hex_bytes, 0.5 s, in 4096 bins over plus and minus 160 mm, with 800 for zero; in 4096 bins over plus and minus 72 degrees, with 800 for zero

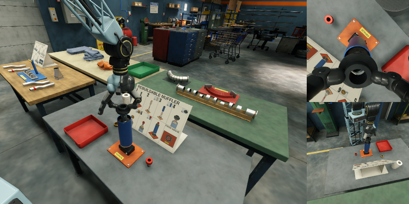R -125 394 547, -1 100 0, -100 -1 -2, 38, tips 0 -32 157, 30 98 175, 0 30 159, -30 103 173. Base. Camera 702, 2 54 84, 100 -4 0

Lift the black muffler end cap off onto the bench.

9B074767D800800800D7A800800800800800800800800800800800800800800800
